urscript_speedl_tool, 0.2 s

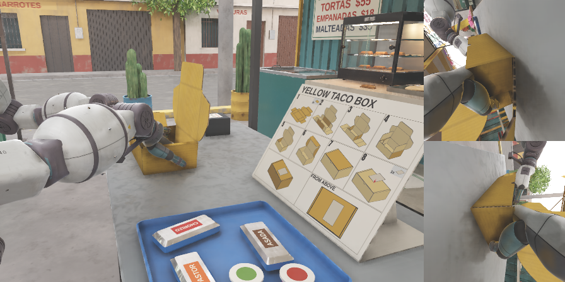R -98 344 948, 69 68 25, -35 0 94, 5, tips 22 48 151, 30 72 154, 6 73 153. L -176 317 1177, 87 36 33, -35 -1 94, 0, tips 20 -48 152, 28 -65 155, 6 -65 154. Base. Camera 374, 0 28 96, 100 0 0

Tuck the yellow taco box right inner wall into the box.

speedl(in_tool([0.018, 0.002, 0.014, 0.01, -0.22, 0.00]), a=5) # right
rq_move(255) # right
set_thumb([0.000, 0.000, 0.000]) # right
set_index([0.000, 0.000, 0.000]) # right
set_middle([0.000, 0.000, 0.000]) # right
speedl(in_tool([0.000, 0.000, 0.000, 0.00, 0.00, 0.00]), a=5) # left
rq_move(255) # left
set_thumb([0.000, 0.000, 0.000]) # left
set_index([0.000, 0.000, 0.000]) # left
set_middle([0.000, 0.000, 0.000]) # left
set_base([0.000, 0.000, 0.00])
